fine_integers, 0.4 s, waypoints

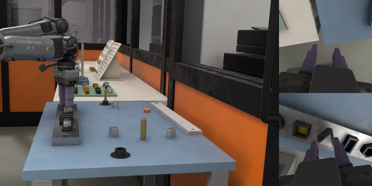R 304 5 75, 0 0 -100, 34 -94 0, 36. L 330 376 151, 0 0 -100, -52 -86 0, 37. Base. Camera 100 -1255 333, 36 92 -17, 93 -36 3
30358,500,7532,-30943,-5432,-26,3599,33000,37600,15126,30235,-8413,33,3657,0,0,0

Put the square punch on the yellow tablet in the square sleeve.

37887,-13449,9051,-31268,-3274,-31,4099,33026,37618,15142,30236,-8414,37,3657,2,-19,-1
